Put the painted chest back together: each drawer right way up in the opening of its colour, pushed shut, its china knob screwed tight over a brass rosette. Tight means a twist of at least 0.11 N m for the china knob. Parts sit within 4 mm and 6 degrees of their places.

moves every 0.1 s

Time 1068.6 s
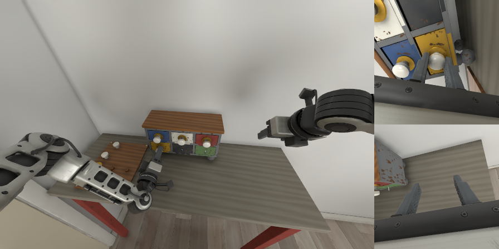C538 R574577326507583556599500489062e624515250 L472614345512500599450587506029e415564298

L500500500500500500510
L500500500500500500507
hold
hold
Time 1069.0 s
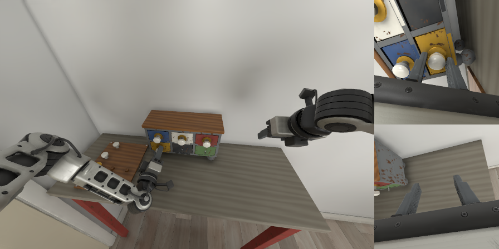C538 R574577326507583556599500489062e624515250 L472614345512500599450587506036e415564298

L500500500499500496500
L500500500497500477500
L500501500495500458500
L500500500494500448500
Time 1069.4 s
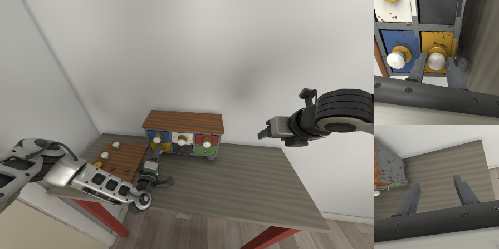C538 R574577326507583556599500489062e624515250 L472614345512500599490599501036e413566295

L500500500494500446500e492509490
L500500500494500446500
L500500500494500446500
L500500500494500446500
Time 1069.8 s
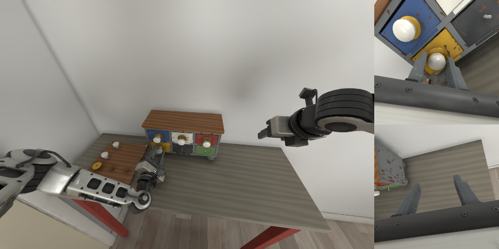C538 R574577326507583556599500489062e624515250 L472614345512500599565576492036e409570290

L500500500494500446500e495507491
L500500500494500446500
L500500500494500446500
L500500500493500446500e496506491
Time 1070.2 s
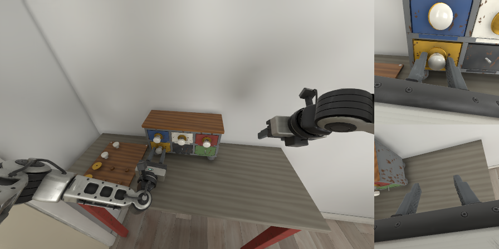C538 R574577326507583556599500489062e624515250 L472614345512500599599506488036e407573286

L500500500493500446500
L500500500494500446500
L499500499494500446500e497507491
L500500500494500446500
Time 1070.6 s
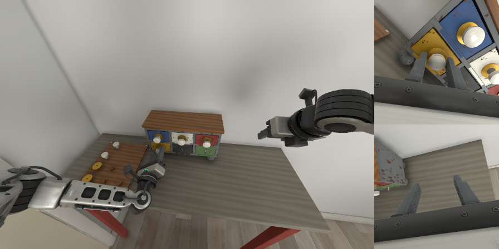C538 R574577326507583556599500489062e624515250 L472614345512500599579440491036e405576282

L501500500494500446500
L500500500494500446500e498506492
L499500500494500446500
L500500500493500446500
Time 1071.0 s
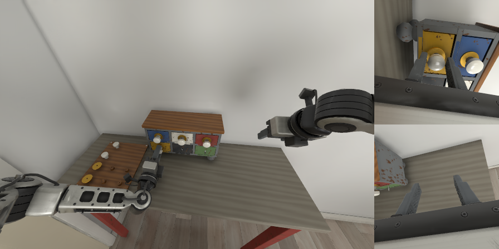C538 R574577326507583556599500489062e624515250 L472614345512499599511401498036e404579278

L500500499494500450488e498505493
L500500500496500469500
L500500500499500488500
hold
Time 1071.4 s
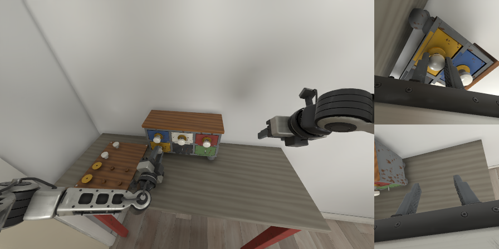C538 R574577326507583556599500489062e624515250 L472614345511500599464407504029e404580276

L501500500500500504500
L501500500502500523500
L500500500505500543500
L500500500506501552500e502492509
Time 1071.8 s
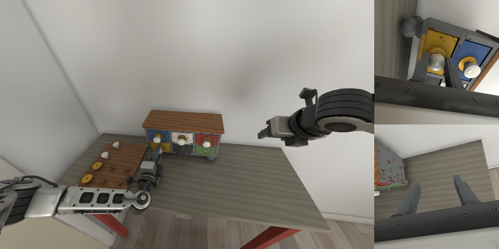C538 R574577326507583556599500489062e624515250 L472614345511500599495400500029e404580277

L500500501506501554500
L500500501506500554500
L500500500506500554500e503494510
L500500500506500554500
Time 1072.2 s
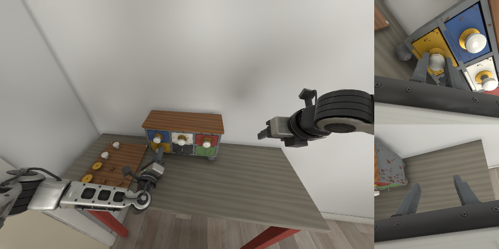C538 R574577326507583556599500489062e624515250 L472614345512500599575435491029e405577281

L500501500506500554500
L500501500506500554500e504493510
L500501501506500554500
L500501501506500554500
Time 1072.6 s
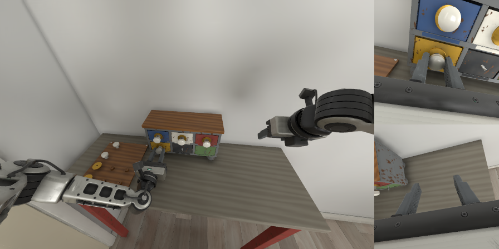C538 R574577326507583556599500489062e624515250 L473614345512500599599509488029e406574285

L499501501506500554500e505492510
L499501500506500554500
L499501500506500554500
L500501500506500554500e507492511
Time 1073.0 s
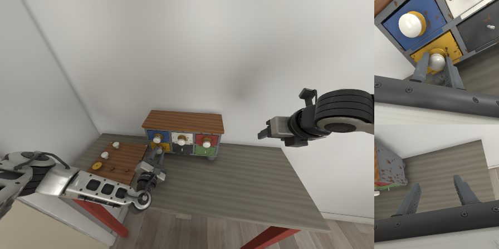C538 R574577326507583556599500489062e624515250 L472614345512500599562578492029e408570289

L500501501506500554500
L500500501506500554500
L500500501506500554500e509490512
L500500500507500554500
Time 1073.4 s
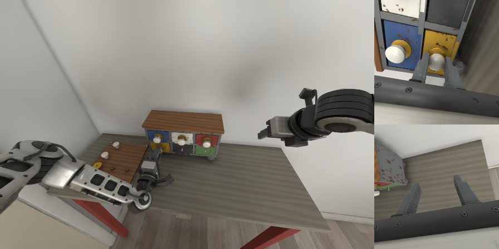C538 R574577326507583556599500489062e624515250 L472614345512500599487599501029e412566294

L500500500506500551500
L500500501504500532500
hold
L500499500500500502500
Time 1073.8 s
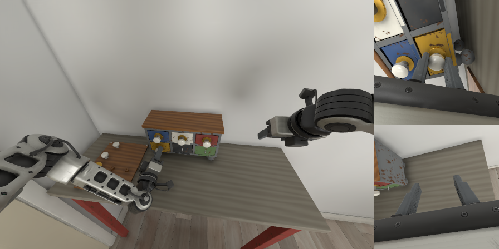C538 R574577326507583556599500489062e624515250 L472614345512500599451587506029e414564297

L500499500500500500500
hold
L500500501500500500510
L500500501500500500508
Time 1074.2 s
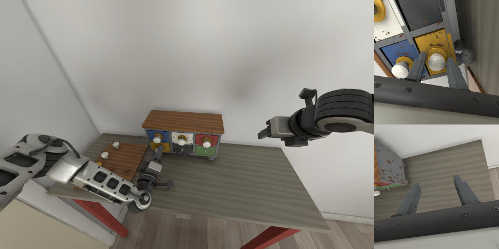C538 R574577326507583556599500489062e624515250 L472614345512501599450587505037e414564297

L500500500500500496500
L500500499498500477500
L500500500495500458500e493507492
L500500500494500448500
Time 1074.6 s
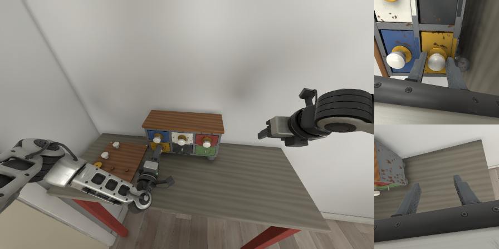C538 R574577326507583556599500489062e624515250 L472614345512500599480598502037e413566295

L500500500494500446500
L500501499493500446500e492508489
L500500500493500446500
L500500500494500446500
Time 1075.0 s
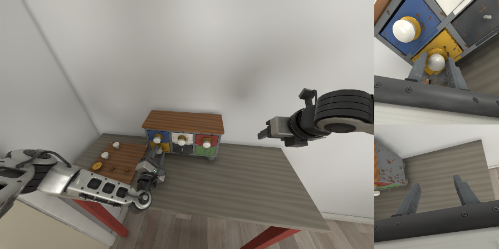C538 R574578326507583556599500489062e624515250 L472614345512500599565576492037e409570290

L500500500494500446500e495508491
L500500500494500446500
L500500500494500446500
L500500500494500446500
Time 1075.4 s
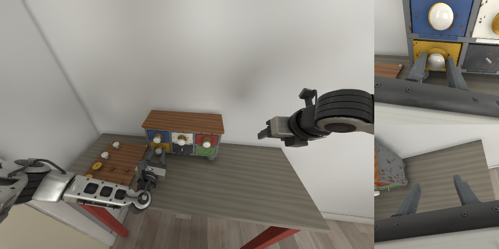C538 R574577326507583556599500489062e624515250 L472614345512500599599506488037e407573286

L500500500494500446500e497506492
L500500500494500446500
L500500500493500446500
L500500499493500446500e497506492
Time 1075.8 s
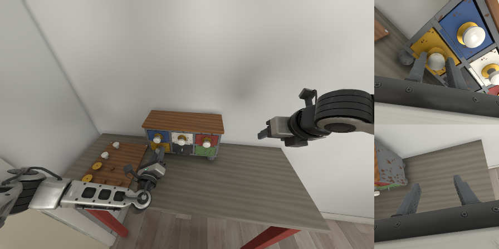C538 R574577326507583556599500489062e624515250 L472614345512500599573432492037e405576282

L500500499494500446500
L500500500494500446500
L500500500494500446500e498506492
L500500500494500446500
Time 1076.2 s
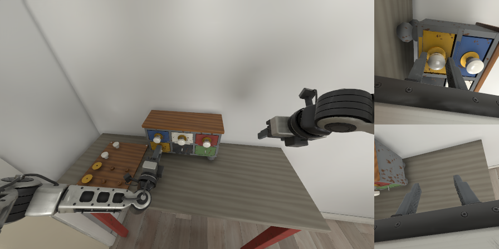C538 R574577326507583556599500489062e624515250 L472614345512500599501400499037e404579278

L500500500494500450487
L500500500496500469500
L500500500498500488500
hold
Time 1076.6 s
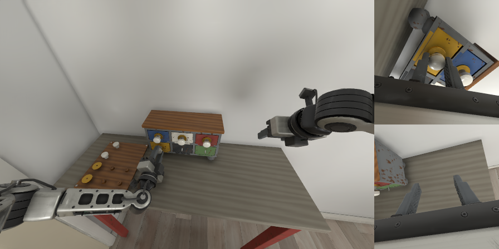C538 R574577326507583556599500489062e624515250 L472614345511500599464407504029e404581276

L500500500501500504500
L500500500503500523500e501496506
L500500500505500542500
L500500500506500552500
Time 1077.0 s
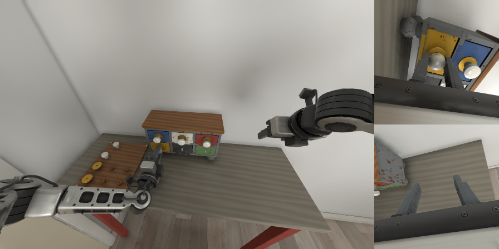C538 R574577326507583556599500489062e624515250 L472614345512500599505400499029e404579277

L500500500506500554500e502493510
L500500500506500554500
L500500501506500554500
L500500500506500554500e503493509
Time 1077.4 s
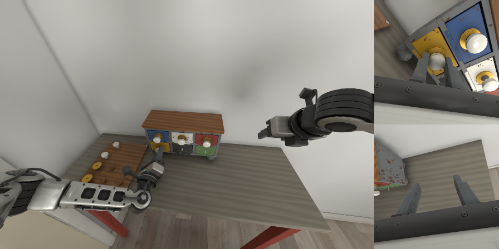C538 R574577326507583556599500489062e624515250 L472614345512500599575434491029e405577281

L500500500506500554500
L500500500506500554500
L500500501507500554500e504492510
L500500501507501554500
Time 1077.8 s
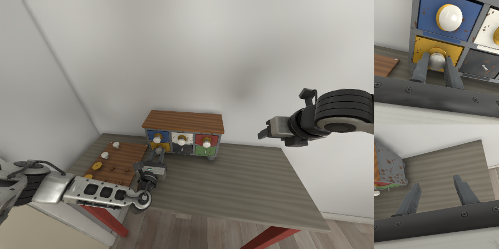C538 R574577326507583556599500489062e624515250 L472615345512500599599509488029e407574285

L500499501506500554500
L501499500506500554500e505492511
L501500500506500554500
L500500500506500554500
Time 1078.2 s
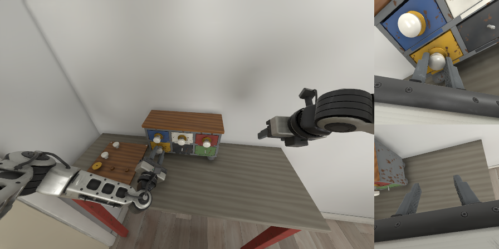C538 R574577326507583556599500489062e624515250 L472614345512500599562578493029e409570289

L500500500507500554500e507490511
L500500501507500554500
L500500501506500554500
L500500500506500554500e509490512
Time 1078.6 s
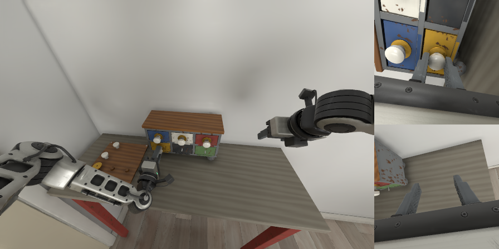C538 R574578326507583556599500489062e624515250 L472614345512500599487599501029e412567294

L500500500506500551500
L500500500504500532500
hold
L500500500500500502500
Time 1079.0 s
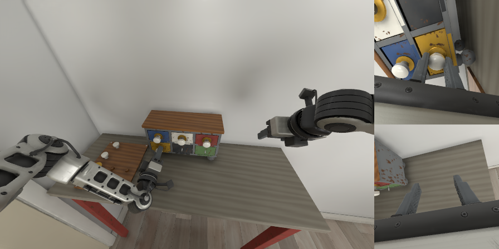C538 R574577326507583556599500489062e624515250 L472614345512500599451587506029e414564297

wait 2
L500500500500500499510
L500500500500500499508
L500500500500500500500
hold
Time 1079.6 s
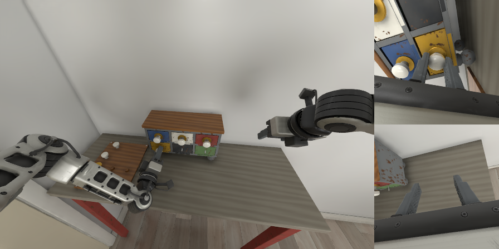C538 R574577326507583556599500489062e624515250 L472614345512500599451587506029e414564297

hold
hold
L500500500500500496500
L500500500497500477500
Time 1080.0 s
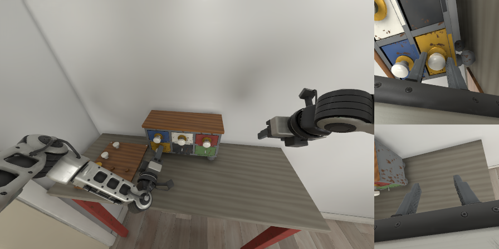C538 R574577326507583556599500489062e624515250 L472614345512500599456590505037e414564297

L500500500494500455500
L500501500493500445500e491509489
L500500500494500443500
L500500500494500443500
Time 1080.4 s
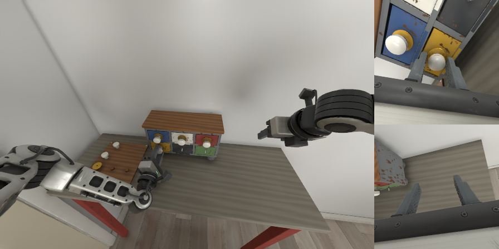C538 R574578326507583556599500489062e624515250 L473614345512500599534594496037e410568292

L499500500493500443500e493508490
L500500500493500443500
L501500500493500443500
L500500500494500443500
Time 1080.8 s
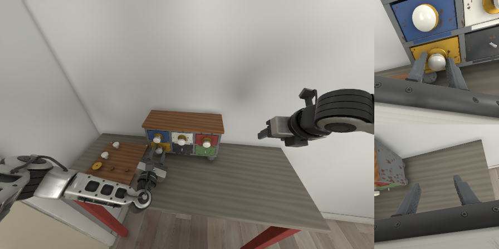C538 R574577326507583556599500489062e624515250 L472614345512500599588546489037e407572287

L500500500494500443500e496507491
L500500500493500443500
L500500500493500443500
L500500499493500443500e497507491
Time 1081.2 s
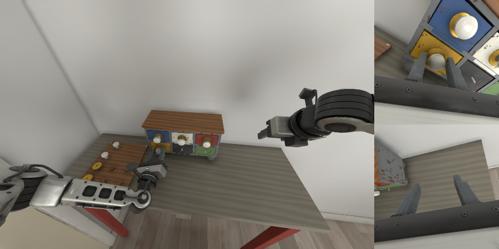C538 R574577326507583556599500489062e624515250 L472614345512500599588454489037e406575283

L499500500493500443500
L500500500494500443500
L500500500493500443500e499507492
L501500500493500443500
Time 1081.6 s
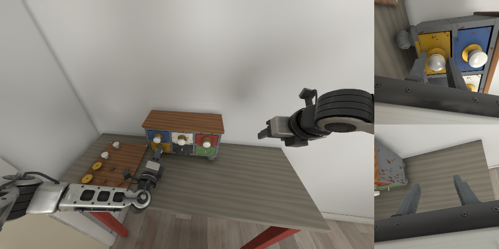C538 R574577326507583556599500489062e624515250 L472614345512500599534406496037e404578279

L500500500494500447487
L500501499496500467500
L500500500498500488500
hold
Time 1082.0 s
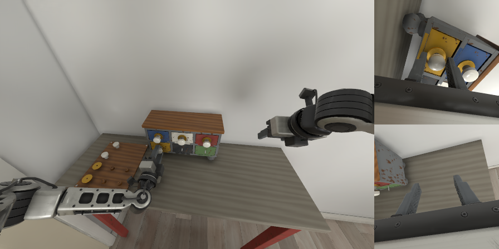C538 R574577326507583556599500489062e624515250 L472614345512500599483401502037e404580276

hold
hold
L500500500501500504500
L500500500503500523500e501495506
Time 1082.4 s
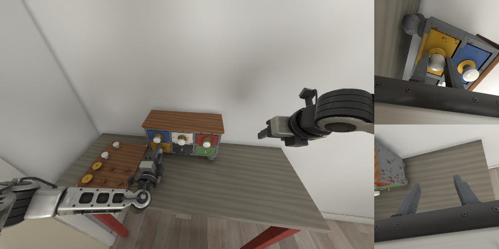C538 R574577326507583556599500489062e624515250 L472614345512500599486401502029e404580277

L500500500505500545500
L500500500507500555500
L500500500507500557500e503493510
L500500500507500557500
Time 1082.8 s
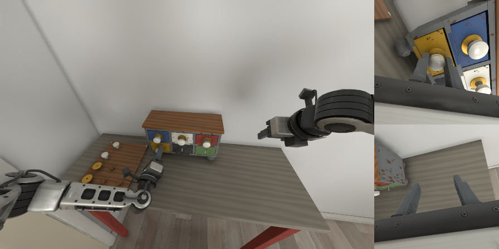C538 R574578326507583556599500489062e624515250 L472614345512500599564424493029e405578280

L500500500507500557500
L500500500507500557500e503493510
L500500500506500557500
L500500501506500557500
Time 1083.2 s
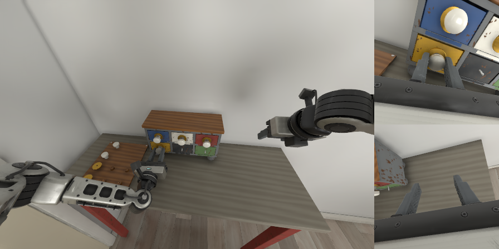C538 R574577326507583556599500489062e624515250 L472614345512500599599498488029e406574284

L500500500507500557500e504491511
L499501500507500558500
L499502501506500558500
L500501501507500558500e507491512
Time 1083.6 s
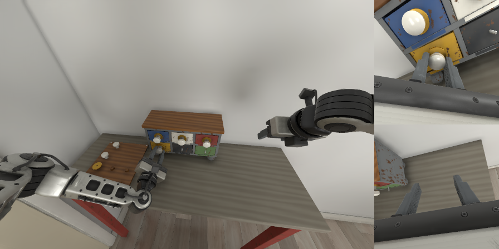C538 R574577326507583556599500489062e624515250 L472614345512500599575565491029e408571289

L500500501507500559500
L501500501507500559500
L502500500506500559500e510490513
L502501500506500559500
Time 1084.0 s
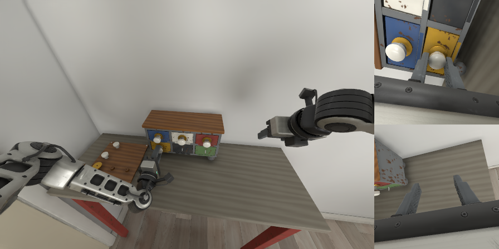C538 R574577326507582556599500489062e624515250 L472614346511500599491600501030e411567294

L502501500506501555500
L501502500504500535500
L500502500501500515500
hold
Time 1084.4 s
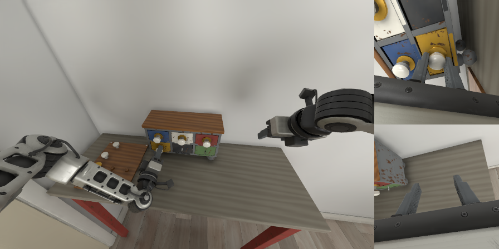C538 R574577326507583556599500489062e624515250 L472614346512499599451587506029e414564297

hold
L500500500500500500500
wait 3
L500500500500500500515
hold
hold
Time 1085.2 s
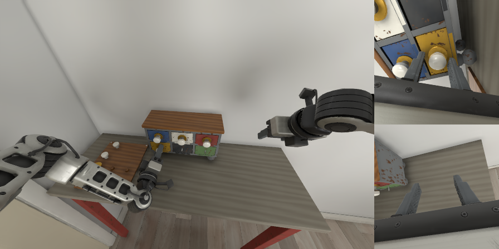C538 R574577326507583556599500489062e624515250 L472614346512499599451587506044e414564297

hold
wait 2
L499501493
L498502484499500500500
L494502476497500498500
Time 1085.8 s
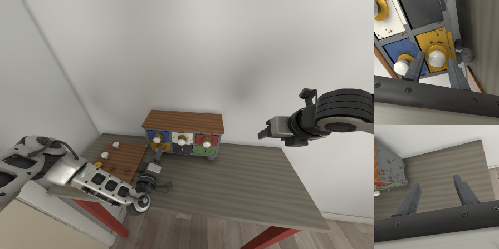C538 R574577326507583556599500489062e624515250 L472614343512500599451587506044e413565296

L490501473495499493500
L481502479488498484500
L473504487482496476500
L469504494480494471500
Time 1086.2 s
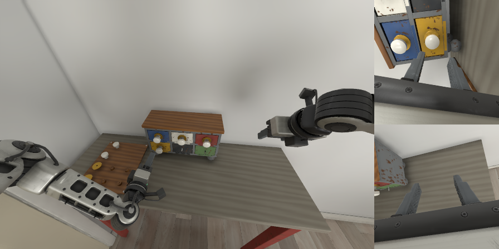C538 R574577326507583556599500489062e624515250 L464615333510515598471595489044e403562290

L469504498479492471500e466474477
L470503501479490471500
L470503501479488472500
L470503500479486473500
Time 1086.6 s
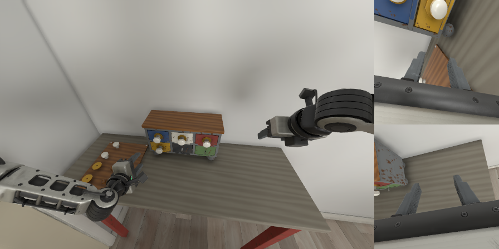C538 R574577326507583556599500489062e624515250 L451617333508541591516590459044e389551279

L470503500479484475500
L469503501479482476500
L469502502479481477506
L469501502479479479500
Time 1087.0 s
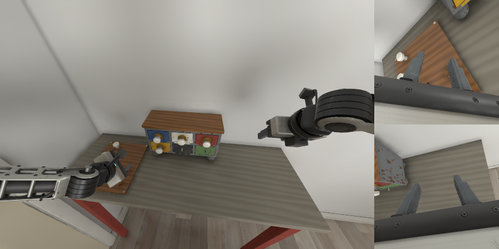C538 R574577326507583556599500489062e624515250 L438618334505565576558560445050e380542266

L469501501478478481500
L469501500478476482500
L469500500478475484500
L468500500477474486500
